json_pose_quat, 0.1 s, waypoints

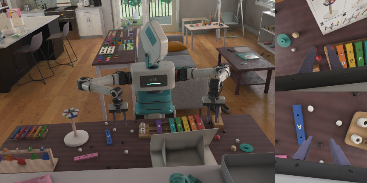R 369 -252 855, 0 1 -100, -7 100 1, 55. L 495 350 934, 0 0 -100, -16 -99 0, 37. Base. Camera 1806 -52 1830, -89 -4 -45, -1 100 -7
{"right": {"position": [0.369, -0.252, 0.855], "rotation": [0.001, -0.033, 0.999, 0.004], "gripper": 0.055}, "left": {"position": [0.495, 0.350, 0.934], "rotation": [0.000, -0.997, 0.080, -0.002], "gripper": 0.037}, "base": [0.000, 0.000, 0.000]}

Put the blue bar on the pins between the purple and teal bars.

{"right": {"position": [0.367, -0.280, 0.847], "rotation": [-0.002, -0.052, 0.999, 0.001]}, "left": {"position": [0.494, 0.349, 0.934], "rotation": [0.001, -0.997, 0.080, -0.002]}, "base": [0.001, 0.000, -0.001]}
